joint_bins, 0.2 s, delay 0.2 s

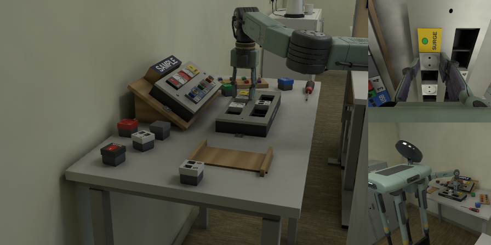R joints -36 95 83 97 85 96 30, 739 -119 64, 0 0 -100, -100 4 0, 44. Torso joints 618. Base. Camera 528 1223 464, 28 -89 -35, -96 -29 -1

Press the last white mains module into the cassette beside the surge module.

128 127 129 128 129 127 128 115 128 128 128 128
